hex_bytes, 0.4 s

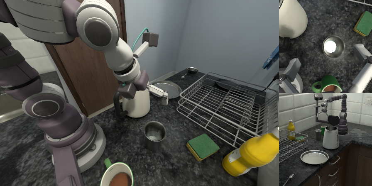R 18 168 194, 33 88 34, 90 -18 -41, 92. Camera 401, 0 60 80, 100 0 0

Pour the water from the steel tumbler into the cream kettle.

6217B89F783393795C000
